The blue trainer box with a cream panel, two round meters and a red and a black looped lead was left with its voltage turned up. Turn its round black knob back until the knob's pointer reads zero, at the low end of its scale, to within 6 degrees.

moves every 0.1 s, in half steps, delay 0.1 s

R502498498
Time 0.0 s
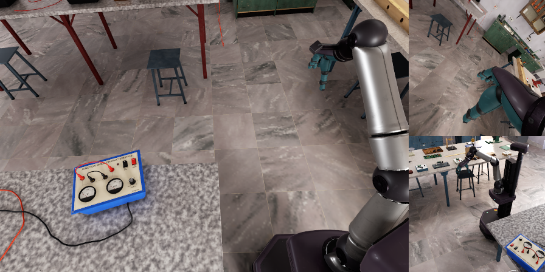C554 R589631406501600500499500600096t515488623i521606624m504606625r487607622l472604602e606628306

Rm500498500
Ri498500500m500481499r500489501l500498501
Ri496500500m500456485r500458494l502476507
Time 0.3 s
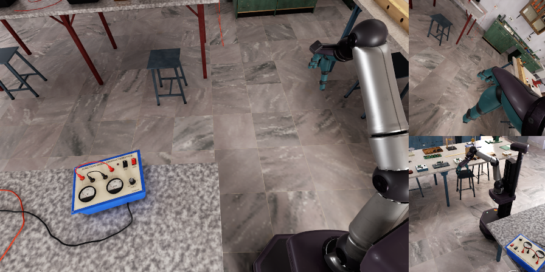C554 R589631406501600500499500600096t515488623i521606624m504605625r487606622l472604602e606628306

Ri495500500m502445462r502437467l506446496
Rm502459456r503450447l507439468
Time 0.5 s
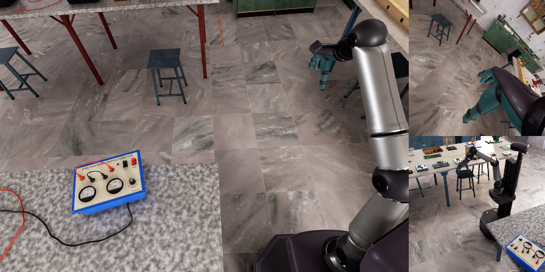C554 R589631406501600500499500600086t515488623i518605624m504572617r487577620l473589608e606628306

Ri498500500m502483469r502477457l505462455
Rl501489465
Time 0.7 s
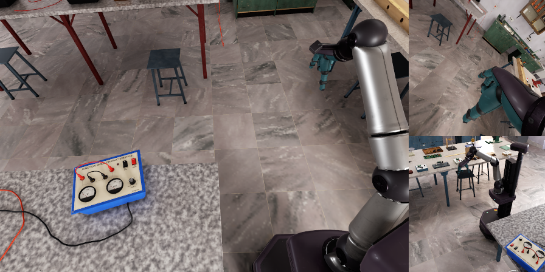C554 R589631406501600500499500600072t515488623i516604624m506545585r490540580l478541586e606628306

Rm500499494l500500486
Rm500500496r500500498l500501494
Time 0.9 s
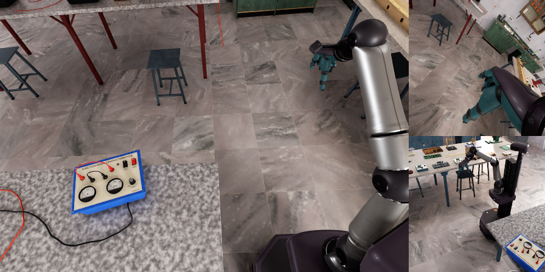C554 R589631406501600500499500600072t515488623i516605624m506544578r490539571l478538564e606628306

R502496496m500500497r500500498
R502484496r500500498e500484498
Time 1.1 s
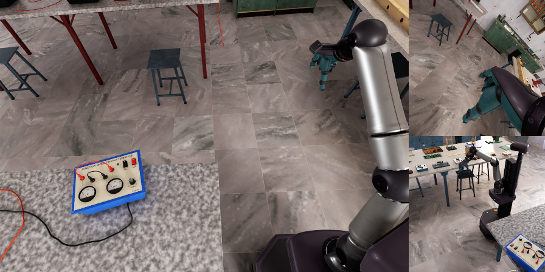C554 R589631406501600500499500600072t515488623i515605624m506544575r490539570l478539561e606628306

R502468498r500500498e500468498
R502450498e500452502
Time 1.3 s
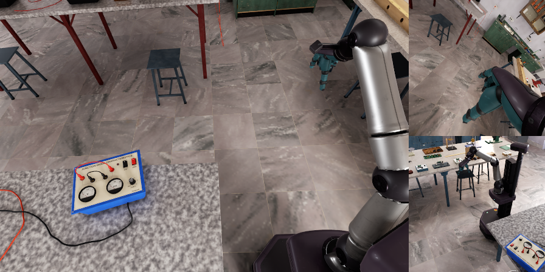C554 R589630406501600500499500600072t515488623i515605624m506544575r490539568l478539560e606627306

R502436498r500500498e499448508
R502432498r500501499e499446510
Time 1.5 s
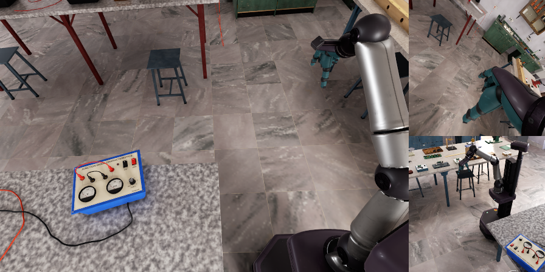C554 R589626406501600500499500600072t515488623i515605624m506544575r490539568l478539560e606622307

R502434498r500501499e499446508
R502438498e500444502
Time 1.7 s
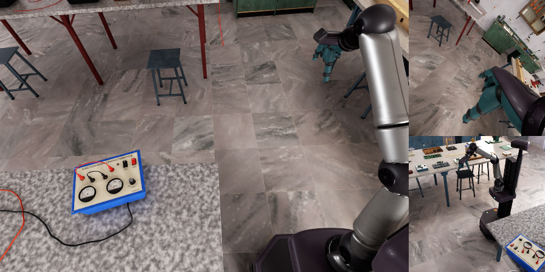C554 R589620406501600500499500600072t515488623i515605624m506544575r490540567l478539560e606618308

R502440496e500444500
R502440496e500444500
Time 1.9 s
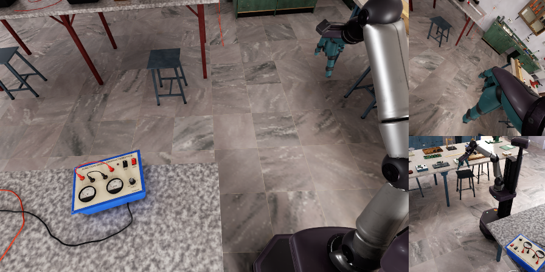C554 R589615406501600500499500600072t515488623i515605624m506544575r490540566l478539560e606613308

R502442496e500444500
R502444498e500444498
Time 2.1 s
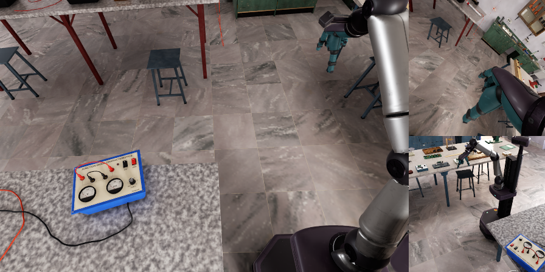C554 R589610406501600500499500600072t515488623i515605624m506544575r490540566l478539560e606609308

R502448498e500442496
R502454498e501440488
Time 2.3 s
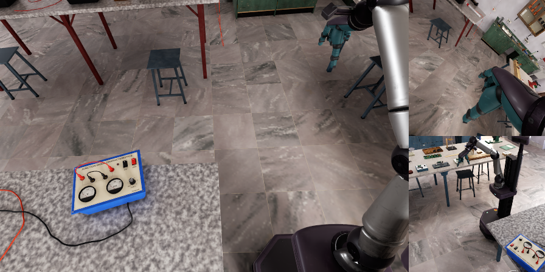C554 R589606406501600500499500600072t515488623i515605624m506544575r490540566l478539560e606604307

R502468496e501454488
hold
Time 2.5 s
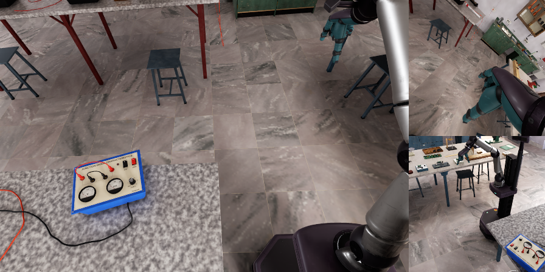C554 R589602406501600500499500600072t515488623i515605624m506544575r490540566l478539560e606599306

hold
hold
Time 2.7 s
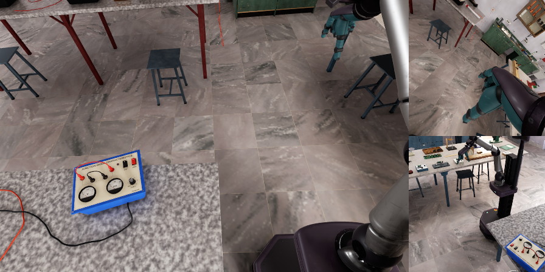C554 R589601406501600500499500600072t515488623i515605624m506544575r490540566l478539560e606598306

hold
R463510483501502506500t500511501i500489501
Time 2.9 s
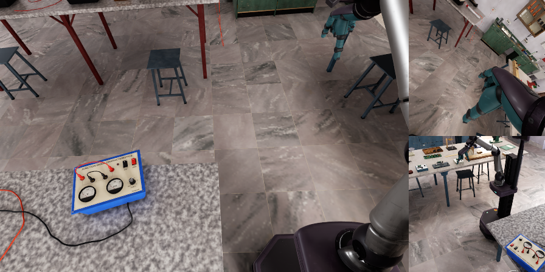C554 R589601406501600500499500600072t515488623i515605624m506544575r490540566l478539560e606598306

R424524469505502511500
R392538456507502515500t500514501i500487501
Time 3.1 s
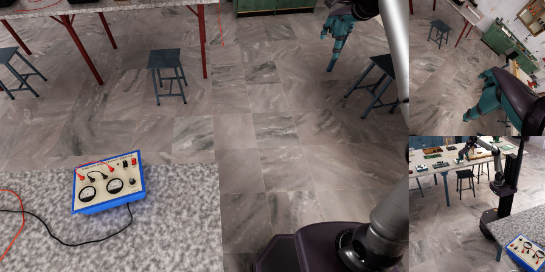C554 R584603405498600500499500600058t515496624i515596625m506544575r490540566l478539560e606597303

R382542451507502515500t500512500i500487500
R380546451507502517500t500513500i500487500
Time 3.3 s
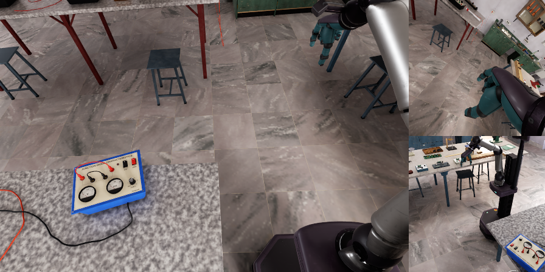C554 R574606401494600503500497600048t515503625i515589625m506544575r490540566l478539560e606596297

R382548453505504516500t500512500i500489500
R382548451507504517500t500512500i500490500m500500499r500500499l501500499
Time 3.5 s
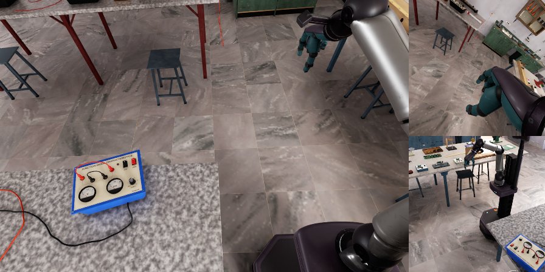C554 R564610397490599504501496600036t515511624i516581625m506544575r490540566l478539560e606596293

R382550451507504517500t500502500i500497500
R382550451507502517500t500501500i500497500
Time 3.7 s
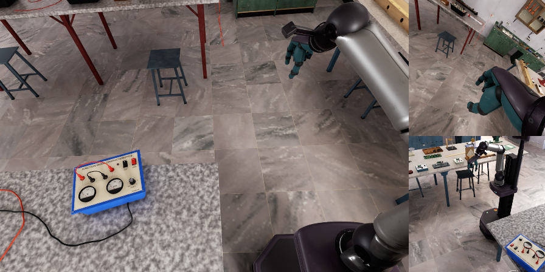C554 R554614394486599506502494600028t515517625i516576625m506544574r490540566l479539559e606595291

R382552453505502516500i500501500
R382554453505502516500m500500501r500500501
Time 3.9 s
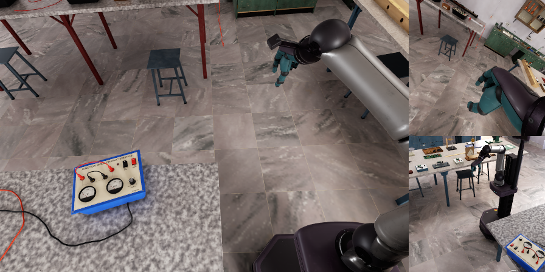C554 R544619390481598508503493600030t515515625i516576625m506544574r490540566l479539559e606595289

R382556453505502516500
R384556453507502517500
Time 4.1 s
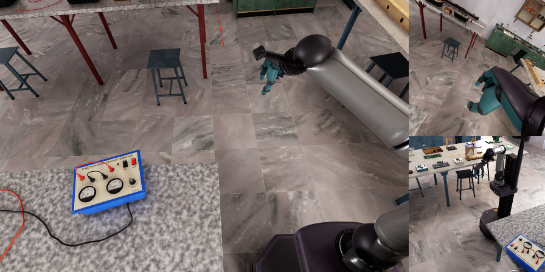C554 R534623387477597509504491600030t515516625i516577625m506544574r490540566l479539559e605595289

R386556453507504517500
R386558453507504517500
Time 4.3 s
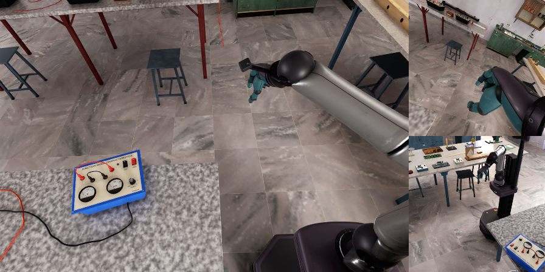C554 R524628383473595511505490599030t515516625i516577625m506544575r490540566l479539559e604595290

R386560453507504517500
R384562453505502516500
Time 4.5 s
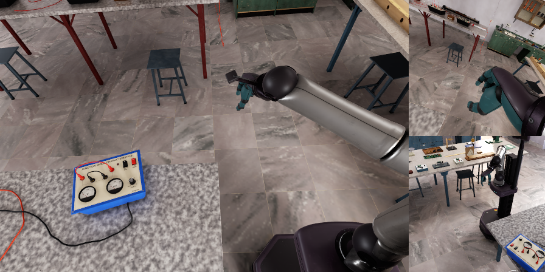C554 R514633380468594513507488599030t515516625i516577625m506544575r490540566l479539559e602596291

R386562453505502516500
R386564453507502517500
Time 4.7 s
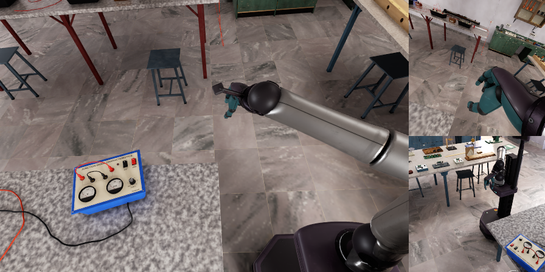C554 R505638376464592515508488599030t515516625i516577625m506544575r490540566l479539559e598596293

R388566454507502517500
R388566454507502517500
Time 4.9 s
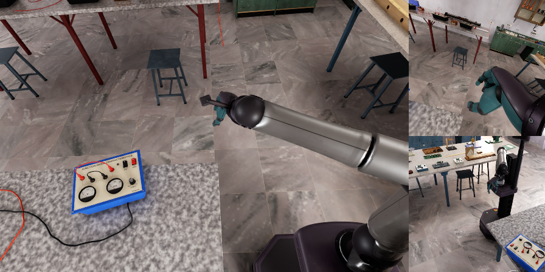C554 R495643373460590517510486599030t515516625i516577625m506544575r490540566l479539559e594597295

R388568456507504517500
R390570456507504517500
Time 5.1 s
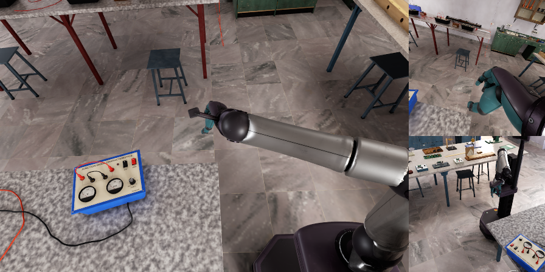C554 R486649369457588518511485598030t515516625i516577625m506544575r490540566l479539559e588599296

R390572456507504517500
R392572456506502519500
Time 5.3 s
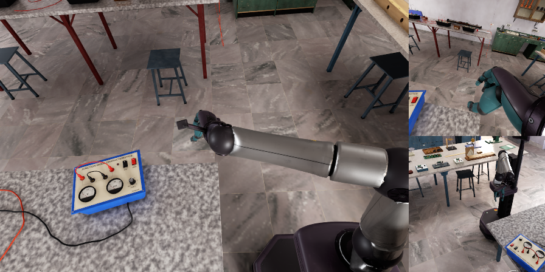C554 R476655366453586521513484598030t515516625i516577625m506544575r490540566l479539559e582601298

R392574456506502519500
R393576458507502517500
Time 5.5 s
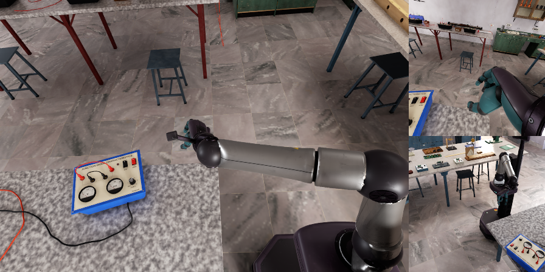C554 R467660363449583522514483597030t515516625i516577625m506544575r490540566l479539559e575604298

R393578458505502516500
R393580458507502517500
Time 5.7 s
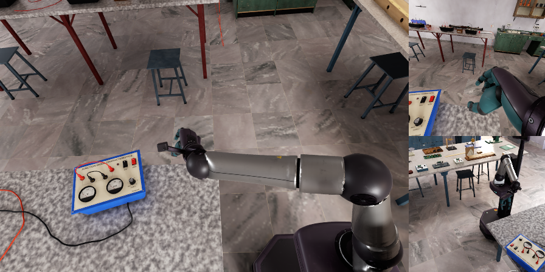C554 R458667359446581524516482597030t515516625i516577625m506544575r490540566l479539559e567609298

R395582458507502517500
R397584459507504517500
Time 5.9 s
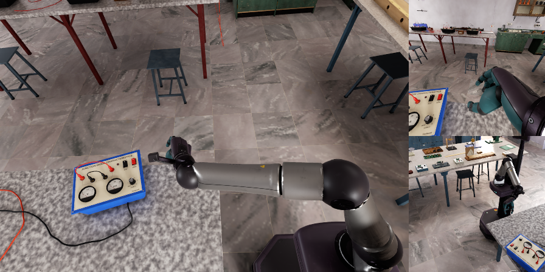C554 R449674356442578525517481597030t515516625i516577625m506544575r490540566l479539559e559614297

R399584459507504517500
R399586459507504517500
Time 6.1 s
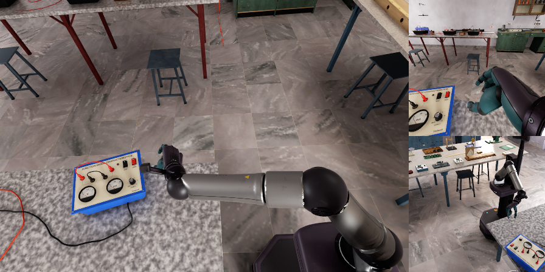C554 R440680353439575527519481596030t515516625i516577625m506544575r490540566l479539559e551620296

R401590459506502519500
R403592461506502519500
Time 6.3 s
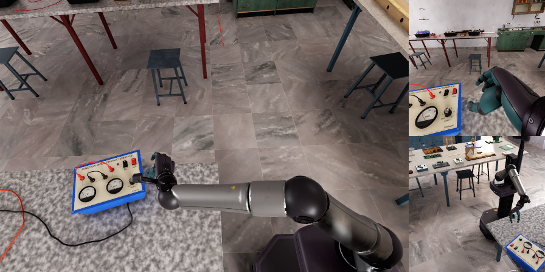C554 R432688350436571529521480596030t515516625i516577625m506544575r490540566l479539559e543628294

R411588464507502517500
R436564472
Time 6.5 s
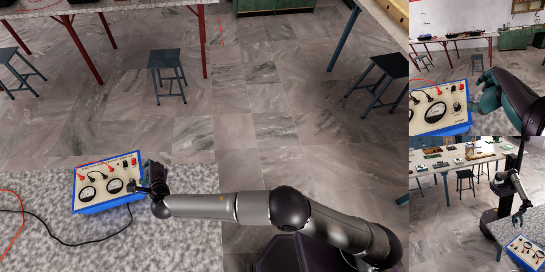C554 R424695347433568531523479595030t515516625i516577625m506544575r490540566l479539559e537638292

hold
R490510495502500504500
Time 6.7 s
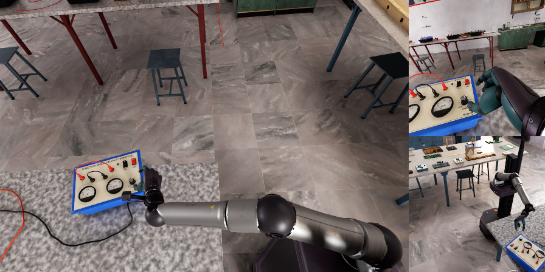C554 R419699345432566531523479595030t515516625i516577625m506544575r490540566l479539559e533644291

hold
hold
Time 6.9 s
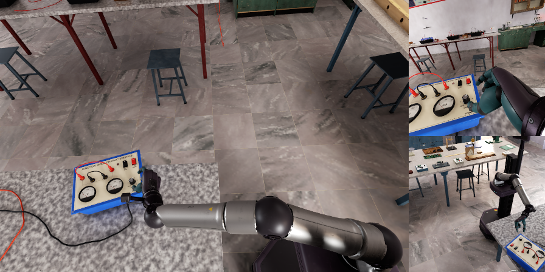C554 R419699345431565532523479595030t515516625i516577625m506544575r490540566l479539559e533644290

hold
R475530508t500505500i499495500
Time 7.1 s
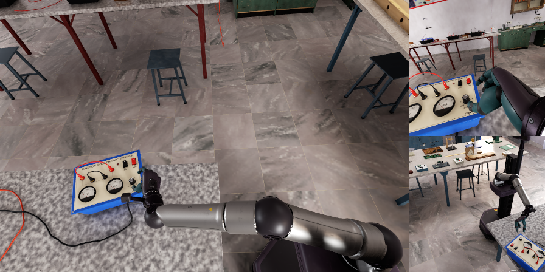C554 R419700345431565532523479595030t515516625i516577625m506544575r490540566l479539559e533644290

R450558518500498500500
R440572525t500505500i500495500
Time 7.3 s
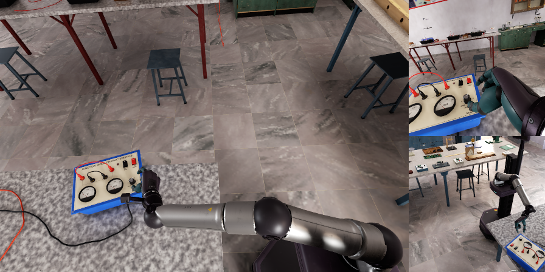C554 R416703346431565531523479595025t515519625i515574625m506544575r490540566l479539559e530650291

R450558524t500504499i500496499m500500499r500500499
R472532516t501515497i502485497m500500497r500500497l500500498
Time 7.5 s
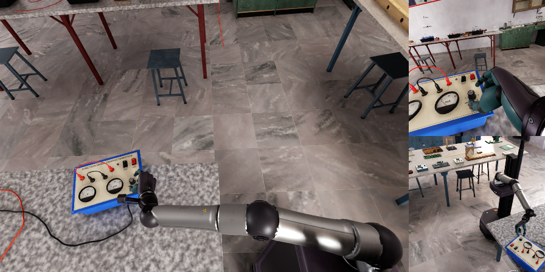C554 R411709349431566531523479595022t515521624i515572625m506544574r490540566l479539559e527661293

R489514507t500505499i500494499m500500499r500500499l499500500
Rt501512497i502488497m500500498r500501498l500500498
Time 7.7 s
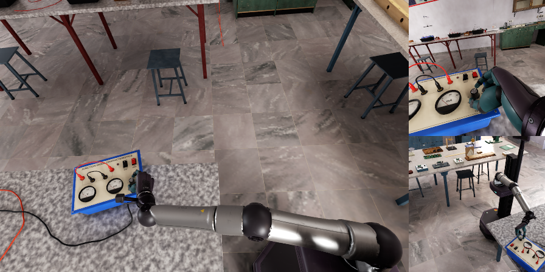C554 R409711350431566531523479595010t516529623i516565624m506544572r490540564l479539558e526666294

R500500498t499492502i499508502m500500502r500500502l500500502
Ri498509502
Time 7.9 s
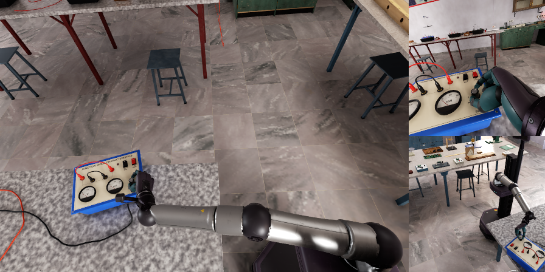C554 R409711350431565531523479595010t516530623i516565624m506544572r490540564l478539558e526667294

Rt499490502i498511502
Rt500497500i500502500
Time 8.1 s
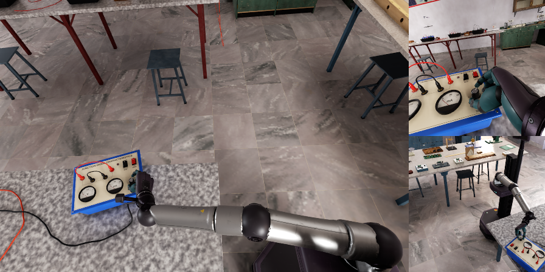C554 R409711350431565531523479595021t515522625i515573626m506544574r490540566l478539560e526667294

Rt500507500i500493500
Rt500507500
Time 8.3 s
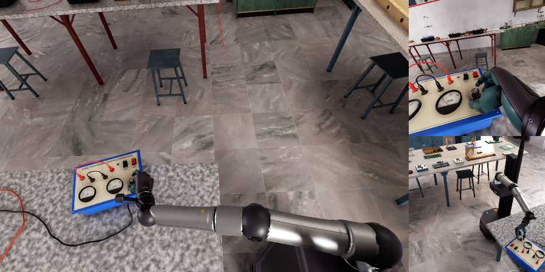C554 R409711349431565531523479595020t515523624i515572626m506544574r490540566l478539560e526667294

Ri500493500
Rt500505500i501492500
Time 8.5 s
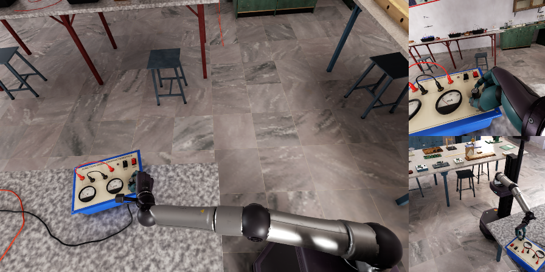C554 R409711349431565531523479595012t515528625i515567626m506544574r490540566l478539560e526667294

Rt500504500i501493500
Rt500504500i500497499
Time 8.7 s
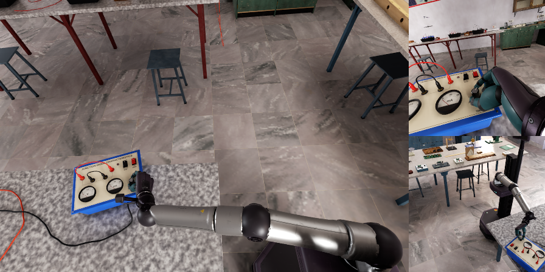C554 R409711350431565531523479595009t515530625i515564627m506544574r490540566l478539560e526667294

Rt500505499i501492498r500500499l501500499
Rt501516495i503481494m500500497r500500497l501500498
Rt503525490i505472489l501500497
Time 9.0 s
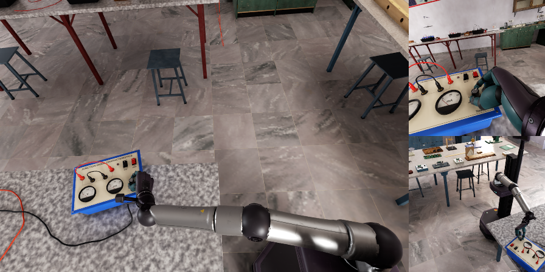C554 R409711350431565531523479595007t515531625i516563626m506544574r490540565l479539559e526667294

Rt502528488i505470486m500500497r500500497
R504496498498496498500t502524490i505473488m500500497r500500497l501500497
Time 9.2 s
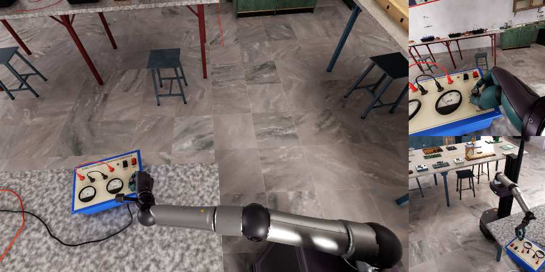C554 R409711350431565531523479595006t516532624i515562626m506544572r490540563l479539557e526667294

R506496499499486492500t502526489i506471487m500500497r500500497
R506494501499474486500m500500497r500500497l500500498
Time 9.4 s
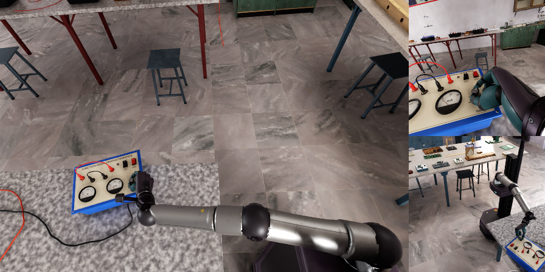C554 R409711350431566529520479596006t516532624i515562626m506544570r490540562l479539556e526666295

R504494502500462478500m500500497r500500497l500500498
R504494502500452474500m500500497l500500498
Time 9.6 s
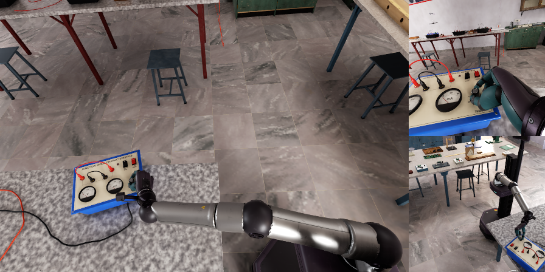C554 R409711350432570523510478597006t516532624i515562626m506544568r490540560l479539554e528661296

R504492502505448470500m500500497r500501497l500501498
R502492502509446471500
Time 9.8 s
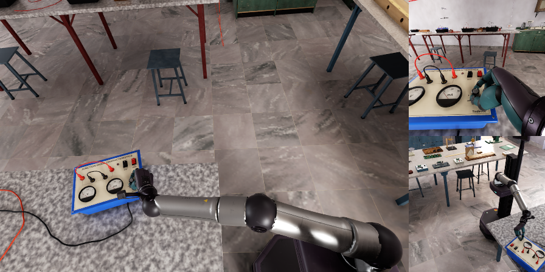C554 R409711350436575514495478597006t516532624i515562626m506544566r490540558l479540553e530656300

R502492502511446469500m500500497l500501499e525480560
R502492502515446469500
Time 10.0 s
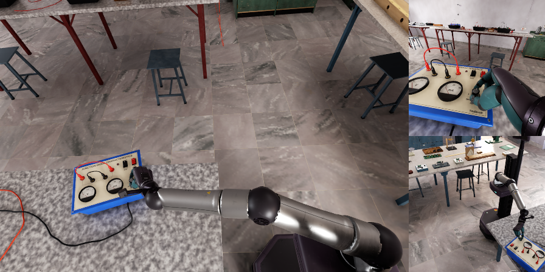C554 R409711350441580507478476595006t516532624i515562626m506544565r490540557l479540552e532654304

R502494500519446472500m500501498r499501499l500501499
R502494500522446474500
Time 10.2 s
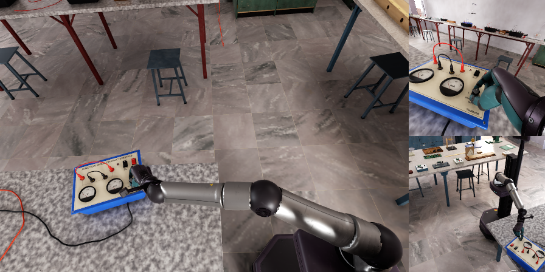C554 R409711350447585502463474589006t517532624i515562626m506544563r490541557l478541552e533653309

R502494498524446474500
R500494498526446474500t500525490i506470487r500502499l500501499
